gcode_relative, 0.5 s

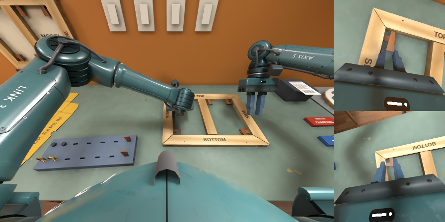R 388 -326 911, -62 -1 -78, -1 100 0, 21. L 504 -50 816, 62 1 -79, 2 -100 0, 20. Base. Head 0 47. Camera 108 0 1216, 68 0 -73, 0 -100 0

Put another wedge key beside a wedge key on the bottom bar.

T2 G91 G1 X7.6 Y0.0 Z0.0 A0.0 B0.0 C0.0 S19.1
